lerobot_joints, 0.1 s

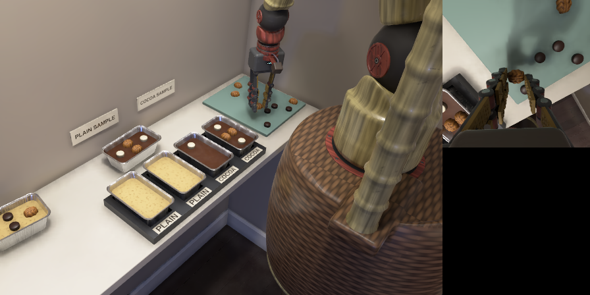R joints 33 26 46 88 0 20 -1, 462 -282 75, 1 0 -100, -53 -85 0, 28. Torso joints 426. Base. Camera -101 669 796, 45 -62 -64, -77 -63 7
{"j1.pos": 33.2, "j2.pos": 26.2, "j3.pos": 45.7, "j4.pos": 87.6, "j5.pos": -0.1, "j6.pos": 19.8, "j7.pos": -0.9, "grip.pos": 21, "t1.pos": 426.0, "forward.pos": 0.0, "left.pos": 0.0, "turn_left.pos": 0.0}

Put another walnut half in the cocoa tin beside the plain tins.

{"j1.pos": 28.2, "j2.pos": 21.4, "j3.pos": 46.8, "j4.pos": 92.4, "j5.pos": -0.5, "j6.pos": 18.8, "j7.pos": 15.9, "grip.pos": 20, "t1.pos": 425.9, "forward.pos": 0.0, "left.pos": -0.1, "turn_left.pos": 0.0}
